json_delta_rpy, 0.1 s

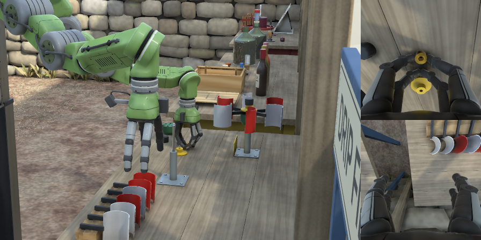R 598 -536 271, 0 0 -100, 0 100 0, 126, tips 18 -74 147, 18 74 147, -18 74 147, -18 -74 147. L 530 331 15, 1 0 -100, 97 -25 1, 17, tips 18 16 146, 18 -17 146, -18 -5 146, -18 5 145. Base. Camera 929 -1780 718, -19 94 -27, 98 20 1

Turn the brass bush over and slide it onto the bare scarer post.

{"left": {"position": {"x": 0.1, "y": 0.0, "z": 3.1}, "grip": 0.02}}
